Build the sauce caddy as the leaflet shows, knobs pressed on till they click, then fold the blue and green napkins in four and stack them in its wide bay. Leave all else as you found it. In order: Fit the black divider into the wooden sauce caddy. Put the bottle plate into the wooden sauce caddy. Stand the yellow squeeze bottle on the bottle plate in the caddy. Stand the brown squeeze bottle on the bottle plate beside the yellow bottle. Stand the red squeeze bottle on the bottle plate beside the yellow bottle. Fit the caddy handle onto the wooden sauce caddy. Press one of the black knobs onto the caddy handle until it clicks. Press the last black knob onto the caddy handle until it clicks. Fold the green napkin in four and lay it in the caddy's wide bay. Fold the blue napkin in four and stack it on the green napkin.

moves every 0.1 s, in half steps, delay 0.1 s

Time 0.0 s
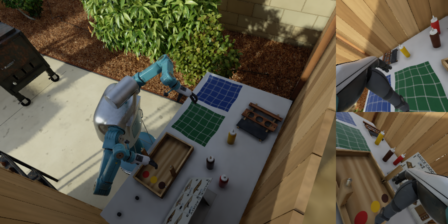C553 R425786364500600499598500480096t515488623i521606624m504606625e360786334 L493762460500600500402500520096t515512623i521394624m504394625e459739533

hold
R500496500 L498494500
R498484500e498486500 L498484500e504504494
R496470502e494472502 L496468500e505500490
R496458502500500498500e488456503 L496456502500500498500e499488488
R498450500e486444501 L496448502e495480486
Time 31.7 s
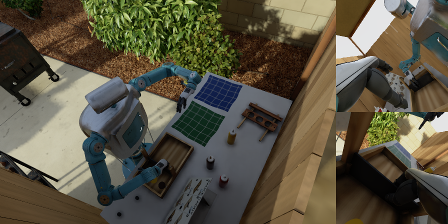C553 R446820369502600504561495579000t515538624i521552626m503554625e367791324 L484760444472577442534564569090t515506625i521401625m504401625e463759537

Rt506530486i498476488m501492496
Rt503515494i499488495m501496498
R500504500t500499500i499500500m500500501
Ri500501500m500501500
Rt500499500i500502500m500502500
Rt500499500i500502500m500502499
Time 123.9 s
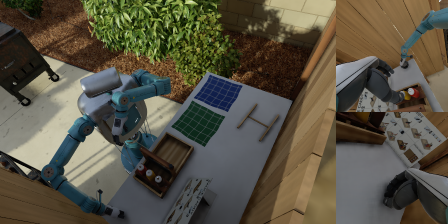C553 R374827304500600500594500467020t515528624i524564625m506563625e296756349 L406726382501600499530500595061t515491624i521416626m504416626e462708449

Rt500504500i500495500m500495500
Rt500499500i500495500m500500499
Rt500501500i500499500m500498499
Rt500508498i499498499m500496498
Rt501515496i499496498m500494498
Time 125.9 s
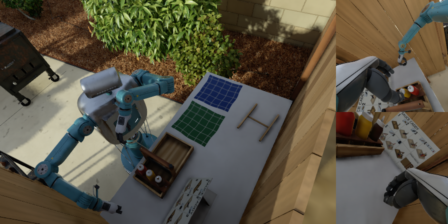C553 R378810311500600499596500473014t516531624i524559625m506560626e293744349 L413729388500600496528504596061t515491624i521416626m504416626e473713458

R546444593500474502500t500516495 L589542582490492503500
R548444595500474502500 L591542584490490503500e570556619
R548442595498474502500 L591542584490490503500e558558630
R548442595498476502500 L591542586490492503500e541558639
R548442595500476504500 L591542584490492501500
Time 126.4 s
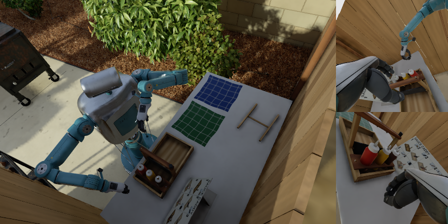C553 R390795336498600496600502496013t516531624i524559625m506560625e297749347 L436740410498599485519516597061t515491624i521416626m504416626e490729491

R548442595500474504500 L589540582490490501500
R548442595498474502500 L587540580492490503500
R548442595498474502500 L576536569492492503500
R548444595500474504500 L557528554494494502500
R548444595500474504500 L536516534
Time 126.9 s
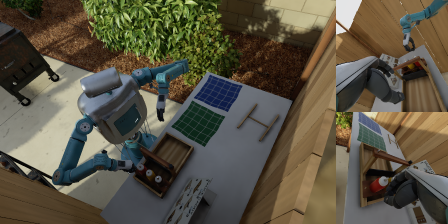C553 R403780361497600494598504519013t516531624i524559625m506560625e322762341 L458750429497597475511525596061t515491624i521416626m504416626e487740527

R548442593498474502500 L517506513
R546446593498474502500 L504502502500500500500
R544454591500476502500
R535480572500482502500 L500500500
R521516541500488500500
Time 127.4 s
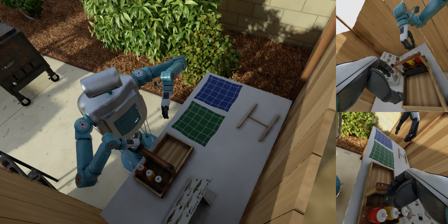C553 R415767385496600491591507540013t516531624i524559625m506560625e354759340 L461751432497597474511526596061t515491624i521416626m504416626e485741531

R509530517
hold
R500504502500500500500
R500500500
hold
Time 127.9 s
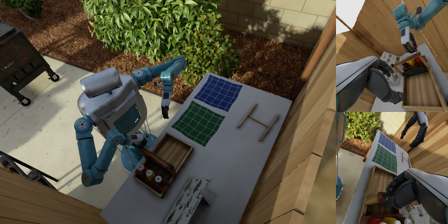C553 R417771389496600491590507543013t516531624i524559625m506560625e355762341 L461751432497597474511526596061t515491624i521416626m504416626e485741531

hold
hold
R500502500
R500508500
R502512500
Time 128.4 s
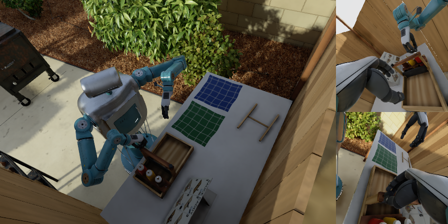C553 R417771389496600491590507543013t516531624i524559625m506560625e354762341 L461751432497597474511526596061t515491624i521416626m504416626e485741531

R502512500500500502500
R502512500
R500512500
R500512500
R500512500
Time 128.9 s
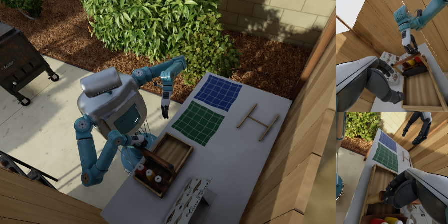C553 R417774389495599491590508543013t516531624i524558625m506561625e354764342 L461751432497597474511526596061t515491624i521416626m504416626e485741531

R500512500
R500512498
R500512498
R500512500
R500498500
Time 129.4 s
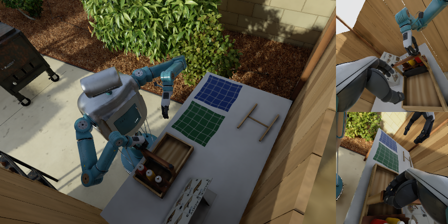C553 R417777389496600491590508543013t515531624i524558625m506560625e352765342 L461751432497597474511526596061t515491624i521416626m504416626e485740531

hold
hold
hold
hold
hold
R500510500t501523492i498489495m500488495
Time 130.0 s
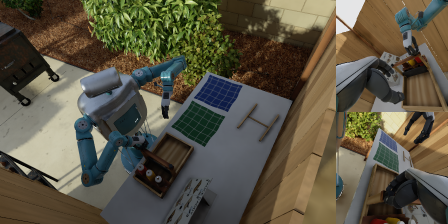C553 R417776389495599491590508543013t515531624i524558625m506560625e353765342 L461751432497597474510526596061t515491624i521416626m504416626e485741531

R500518500t502530487i497486493m500485493
R498522500t502531487
R498522500i497487495
R498522498t504531486m499485493
hold
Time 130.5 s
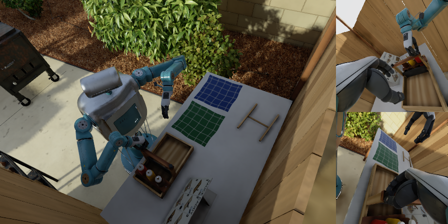C553 R417777389497600491590507543012t515531624i523556624m506560624e352766342 L461751432497597474511526596061t515491624i521416626m504416626e485740531

hold
R498520498
R498508498
R498498498
R498496498
hold
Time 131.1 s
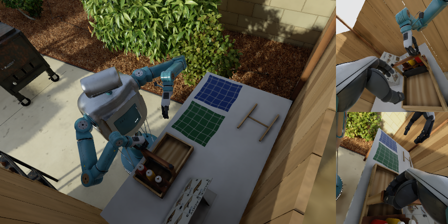C553 R417777389496600491590508543012t515532624i523557625m506560625e352765342 L461751432497597474510526596061t515491624i521416626m504416626e486741531

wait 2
Rt502523492i498489496m499487494
R500496500t501508498i499496499m500496498
Rt500499500i500501500m500501500
Rt500499500i500501500m501502500
Rt500499499i500502499m500502500
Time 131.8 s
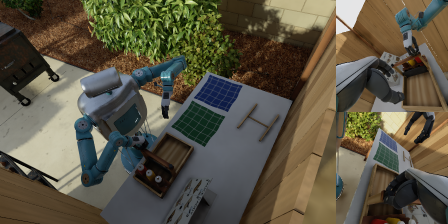C553 R417776389496600491590508543016t515530624i524559625m506562625e352765342 L461751432497597474511526596061t515491624i521416626m504416626e485741530

Rt500499500i500502500m500502500
Rt500495500i500507500m500505500
R500496500t500493500i500510500m500507500
R500478500t500496500i500508500m500505500
R500460500i500503500
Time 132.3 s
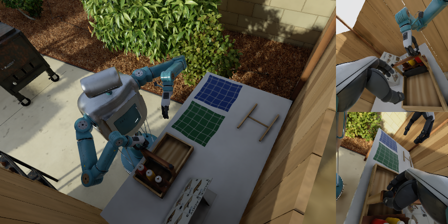C553 R417775389495599491590508543029t515524624i524568625m506568625e353764342 L461751432497597474511526596061t515491624i521416626m504416626e485741531

R500450500
R500452500
R500470500
hold
hold
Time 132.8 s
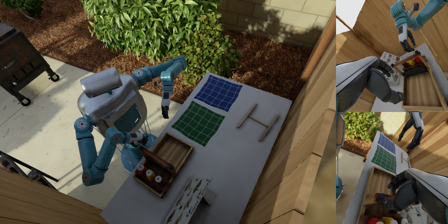C553 R417765389495599491590508543031t515524624i524569625m506570625e357758341 L461751432497597474511526596061t515491624i521416626m504416626e485741531

hold
R500500500 B499502498
B498508494
B495518487
B493527480
B491536473
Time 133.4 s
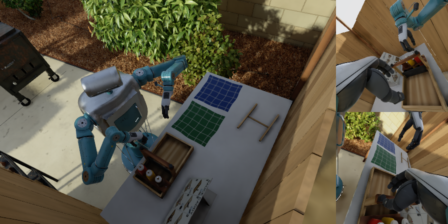C553 R417765392495600491591508541031t515524624i524569625m506570625e356758348 L462751434497597475513526596061t515491624i521416626m504416626e491741532

B489544467
B487550462
B486555459
B486560455
B485564452
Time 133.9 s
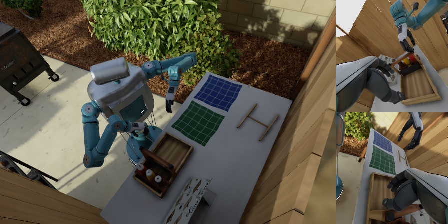C553 R419765409494600492596508528031t515524624i524569625m506570625e352758375 L470751445493597475526526593061t515491624i521416626m504416626e513741538

B485565451
B484566451
B485565452
B485562453
B486559456
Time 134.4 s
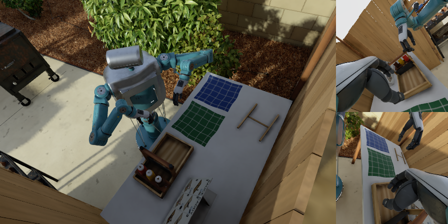C553 R426765431493599493599508509031t515524624i524569625m506570625e354758411 L482751457488597477543526586061t515491624i521416626m504416626e542741540

B487554459
B488548464
B490541469
B491533475
B493524481
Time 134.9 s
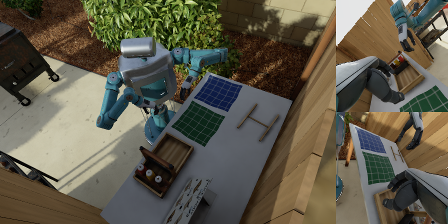C553 R434765447492599494600508495031t515524624i524569625m506570625e359758435 L493751465485597479555526579061t515491624i521416626m504416626e563741539

B496515488
B498507495
hold
hold
hold
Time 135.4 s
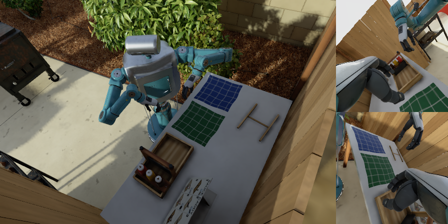C553 R436765450491599495599508492031t515524624i524569625m506570625e360758439 L496751466485597479557526578061t515491624i521416626m504416626e566741538

hold
R517516509500490500500i500501501 L512518493502500498500
R535536520502480498500t500498501i500503501m500502500 L523540485m500501500
R554558532504470498500i500502500 L538564474506500496500t500495500i500502500m500502499
R567574541504462498500t500498501i500502500m500503500 L548578469508502495500t500498500
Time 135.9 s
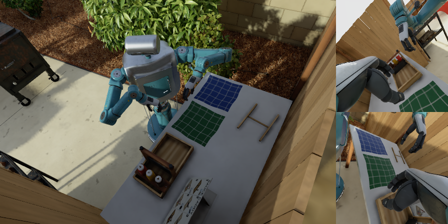C553 R440770453492600495600508502033t515523624i524571626m506571625e365763439 L499757464486597481558524578060t515491624i521416626m504416626e566743540

R577582545504456496500t500498500i500502500 L555590463509502493500t500497500
R581584547504454496500 L559596462507500492500t500493500i500505500m500503500
R583586550504454496500t500498500i500503500m500502500 L559596462509500493500t500499500i500501500m501500500
R581586549504454496500t500499500i500501500 L559596464509500493500t500495499i500503499m500502500
R581586549504454496500t500497500i500503500m500503500 L559596462509502493500t500502500i500500499
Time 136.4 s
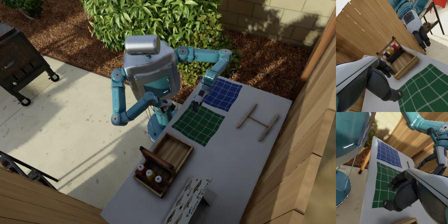C553 R461792465496600497591505541039t515520625i524574626m506574625e382776444 L514781454491599489560514579051t515485624i521420626m504419625e565751540

R581586549504454496500t500498500i500501500m500501500 L559598462509502493500t500501500i500501500
R583586548504454496500t500496500i500503500m500503500 L557598462509500493500e490526473
R579586545504456494500t500498500i500501500m500501500 L557596462507500492500t500499500i500501500m500502500
R560584534502466496500t500497500i500503500m500503500 L559594462507500492500t500496500i500502500m500501500
R537580522500478496500 L554594465507500492500t500499500i500501500m500501500
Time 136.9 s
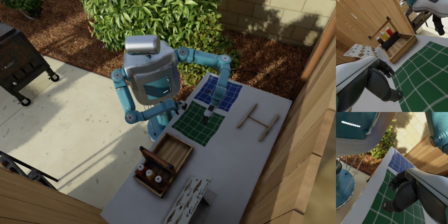C553 R482815478499600500567501574045t515517625i524577626m506577626e401782454 L529807445497600497561504579049t515485624i521421625m504421625e562759532

R517562509500490498500 L536586476504500494500
R506542502 L517574487
R502528500 L506554496
R500522500 L502534498
R498512500 L500522500500500500500
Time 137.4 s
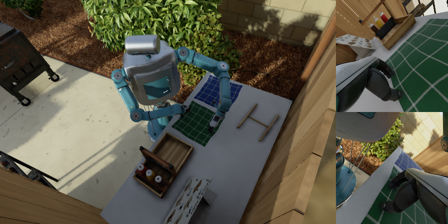C553 R486828480500600500561500579049t515515625i524578626m506579625e403786458 L536826440500600500561500579048t515484624i521422625m504421625e558766528

L500518500
Rt501501500 L500512500
L500508500
hold
Rm501500500 Lm500500501
Ri500500499 Li500499500
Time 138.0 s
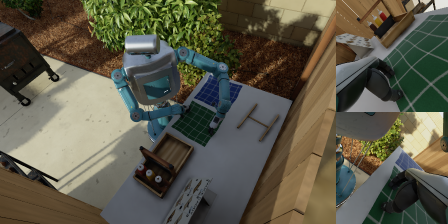C553 R486828480500600500562500579049t514515625i524578625m507578625e403786458 L536828440500600500561500579048t515485624i521422625m504422625e558767527

Rt502501499
hold
Rt501505500i500496500m500495500 Lt500495500i500505500m500505500
Li500505500
Ri500496500 Lm500505500
Rt500505500i500496500m500495500 Lt500495500i500504500m500505500
Rm500495500 Li500504500
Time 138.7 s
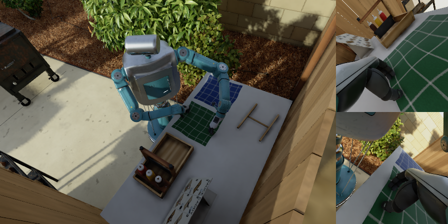C553 R485828480500600500562500579041t515517624i524573625m507573625e403786457 L536828440500600500561500579041t516483624i521427625m504428625e558767527

Rt500505500i500496500m500495500 Lt500495500i500504500m500504500
Rm500495500 Lt500495500i500504500m500504500
Rt501505500i500497500m500495500 Lt500495500i500504500m500504500
Rt501505500i500497500m500495500 Lt500494500i500504500m500504500
Rt501506500i500497501m500495500 Li500504500m500504500
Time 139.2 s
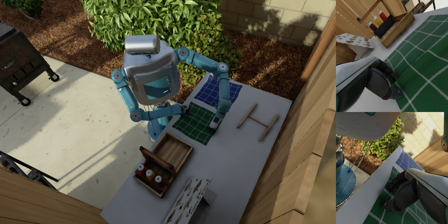C553 R485828480500600499562501579032t515520625i524568625m507565625e403786457 L536828440500600500561500579031t516480625i521433625m504434625e558767527

Rt501506500i500497501m500495500 Lt500493499i500504500m500504500
Rt501506500i500496500m500495500 Li500505500m500504500
R500508498t500506500i500494500m500495500 Lt500494500i500505500m500504500
Rt500506500m500495500 Lt499496500i500505500m500504500
Rt500507500i500495500m500495500 Lt499496500i500505500m500505500
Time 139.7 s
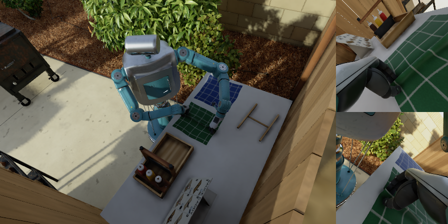C553 R486828480500600500562500579018t515526625i524562626m507557625e403786457 L536828440500600500561500579018t516473624i521439625m504440625e558767527

Rt500507500i500494500m500495500 Lt500495500i500505500m500505500
Rt500507500i500494500m500495500 Lt500495500i500505500m500505500
Rt500508499i500494500m500495500 Lt500495500i500505500m500505500
Rt501508499i500494500m500495500 Lt500494500i500505500m500505500
Rt501508500i500494500m500495500 Lt500494500i500506500m500505500
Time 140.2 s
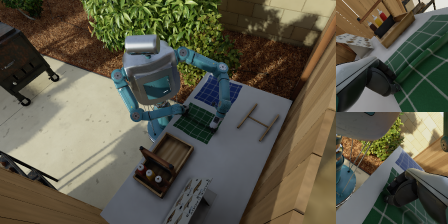C553 R486828480500600500562500579002t515535625i524553626m507550626e403786457 L536828440500600500561500579006t516469625i521446626m504448625e558767527

Rt501506500i500494499 Lt500493500i500506499m500505500
Rt501507498i499495498m499496498 Lt499492500i500505499m500504500
Rt502521492i497489495m498489494 Lt500491499
Rt504532486i495484493m497484491 Lt500490499
Rt505536483i494483492m498482489 Lt500487496i499506498m500504498
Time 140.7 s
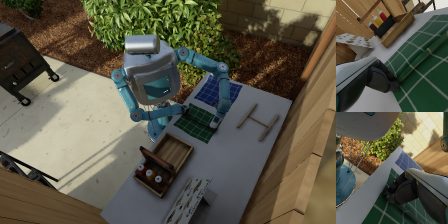C553 R486828480500600500561500579000t515537625i524549625m506549626e403786458 L536828440500600500561500579000t515465626i522451625m504452626e558767527

Lt502475491i498514494m501508496
Lt504464483i497521489m501512493
Lt504462481i497523488m501512493
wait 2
R498502496 L498504500t504463482
R500490496 L496492502
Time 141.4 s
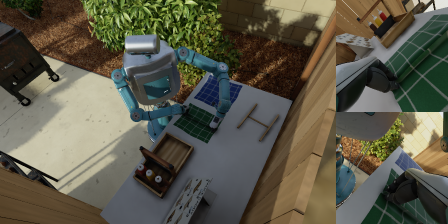C553 R486828480500600500561500579000t516538625i524548625m506548626e403786457 L536828440500600500561500579000t515464625i521451625m505454625e558767527

R502476496 L496478504
R502462498 L500462502
R500458500m498484490 L500456500
R500458500 L500456498
R500464500 L500464500e508480501
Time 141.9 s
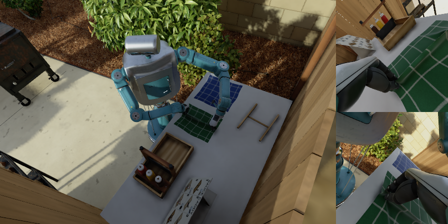C553 R486820479500600500562500579000t516538625i525548625m506547626e404783455 L535820441500600500561500579000t515463625i521451625m505454625e559763528

R500476500 L500476500
R500486500 L500488500
hold
L500498500
hold
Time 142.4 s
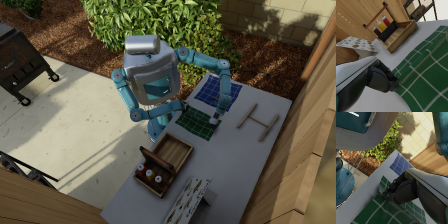C553 R486816479500600500562500579000t516538625i525548625m506547626e405781454 L536816441500600500561500579000t515463625i521451625m505454625e560761529

hold
R506480506e507482488 L505478508
R511454515e516458477 L511454517
R519426523e526430470 L518426525
R522414528e530414468 L520414527
R517428521e524422474 L515428519
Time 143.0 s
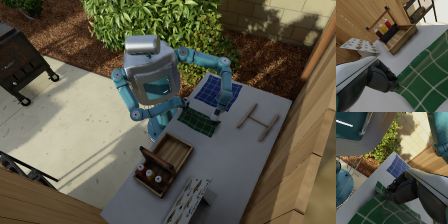C553 R489804483500600500562500579000t516538625i525548625m506547626e410768449 L538804445500600500561500579000t515463625i521451625m505454625e563755534

R506458506e507444478 L506458506
R493494491e491472483 L495496492
R483524479e477498486 L483526479
R474546464 L472546464
R465554454 L463554453
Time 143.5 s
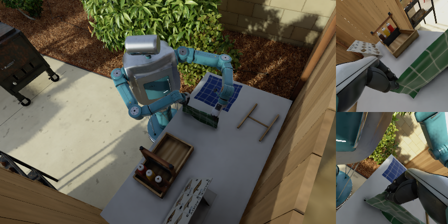C553 R488800482500600500562500579000t516538625i525548625m506547626e407762444 L537800444500600500561500579000t515463625i521451625m505454625e562756530

R456556443 L456556445
R452552439 L452552439
R452552439 L452552437
R454552439 L454554441
R458552443 L458552445
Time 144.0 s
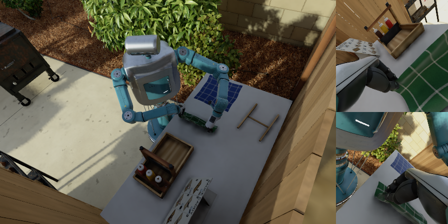C553 R477814467500600500562500579000t516538625i525548625m506547626e393769443 L526814428499600500562500579000t515463625i521451625m505454625e553764514

R461550449 L461550451
R465544458 L467544458
R472536466 L472536466
R485520481 L483520479
R494508494
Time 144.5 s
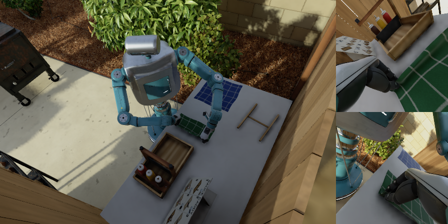C553 R468826455500600500562500579000t516538625i525548625m506547626e386773443 L517826417499600500562500579000t515463625i521451625m505453625e544769504

hold
hold
hold
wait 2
R498504496t503530486i495487494m498487492 L498502498t504467485i497520490m500508494
R496506494t501513494i498500499m500501497 L496506496t502484493i499504497m499495498
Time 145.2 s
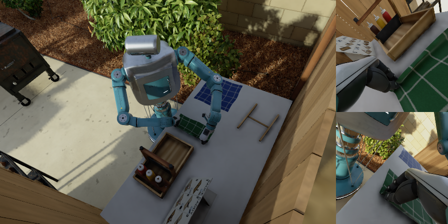C553 R467826455500600500562500579000t516538625i525549625m506547626e386773443 L516826417500600500561500579000t515463625i521451625m505453625e544769504

R496506494t499493499i500514501m500516500 L496506494t500505499i500487501m499486501
R496506494t499486500i500516500m500521500 L494506494t500514500i499482501m499483501
R493504491t499482501i500518500m500519501e494494498 L493502489t500517500i499481500m500485500
R489502487t500489501i500511500m500509500 L489502485t500511500i500489499m500489499
R487500481t500497500i500504500 L485500481t500503500i500497499m500495500
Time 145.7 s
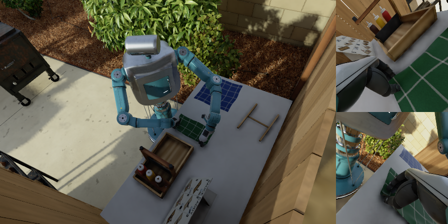C553 R466827453500600500562500579028t515525624i524567626m507569625e384773443 L515827415500600500561500579027t515475624i521432626m504434625e541770501

R485500479 L483500481
R483494479 L485496481
R485486481 L487488483
R493468489 L491468489e503478488
R500452496500504500500t500499500i500501500m500501500 L498452500500496500500t500501500i500499500m500499500
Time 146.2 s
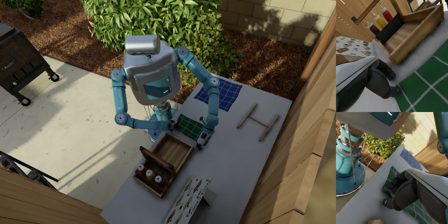C553 R462825448500600500562500579030t515524624i524569626m507570625e381771442 L511826410500600500562500579030t515476625i521431625m504431626e538768497

R514450493502520500500 L500448524500478500500
R531458486504542500500t500498500i500502500m500502500 L497458548500460504500t500502500i500498500m500498500
R543478481506558502500t500497500i500502500 L495478570500442506500t500502500i500498500m500498500
R550496477506568502500i500502500m500502500e502496498 L493498582501432508500t500502500i500498500m500498500
R552506477506572500500t500497500i500503500m500502500e508498499 L490506586501428508500t500503500i500497500m500497500
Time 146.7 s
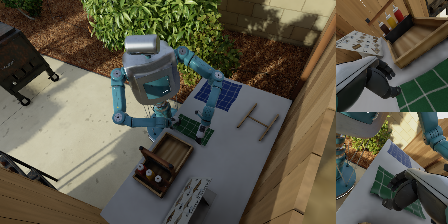C553 R469816445499600503584499555035t515522624i524571626m507572625e381768440 L510816421498600500533501594034t515478625i521429625m504429626e551765511

R552506477506572500500m500502500 L491508584499428508500
R552508477506572500500t500497500i500503500m500503500 L491506584499426508500t500504500i500497500m500497500
R552508475506572500500m500502500 L493506584499426508500t500502500
R550508477506572500500t500496500i500503500m500503500 L493506582499428508500t500503500i500497500m500497500
R548508477506568500500t500498500 L493508580499432508500
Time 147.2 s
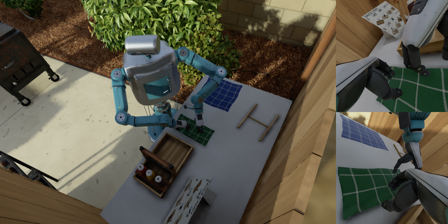C553 R482817438502600509600499492042t515519624i524575626m507575625e387769441 L508818443492600495468502595042t515482625i521425625m504425626e554773524

R539508483504556500500t500497500i500503500m500503500 L494506568502442506500t501503500i500497500m500497500
R531506486502542500500 L495506550502458504500
R516504493500524500500 L496504526502476500500i500499500
Lt500501500
hold
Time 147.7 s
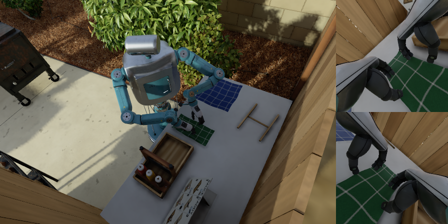C553 R490819435505599511589500455048t515515624i524578626m507579625e393771444 L507819456491599491434501575048t515484625i521422625m504421626e551778526

R500500500500500500500
hold
hold
hold
L498502500
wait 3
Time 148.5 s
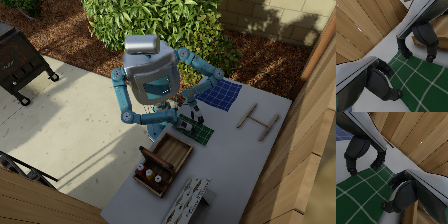C553 R490819435506599511589500455048t515515624i524579626m507579625e393771444 L507819456491599492434501575048t515485625i521422625m504421626e551779526

R502522500500496500500 L500520502500498502500
R506540500500494500500 L502540502500496502500
R506542502500494500500 L502542502500496500500
R504532502500496500500 L502532502e498506504
R502526500 L500526500
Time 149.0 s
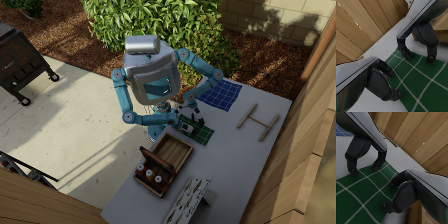C553 R491826435505599511591500458048t515515624i524579626m507579625e395774446 L507827456491599492433500574048t515485625i521422625m504421626e550781527

R502522500 L500520500
R500512500 L500512500
hold
hold
Rt500503500i500496500m500498501 Lt500497500i500503500m500502500
Rt500506500i500494500m500496501 Lt500495500i500505500m500504500
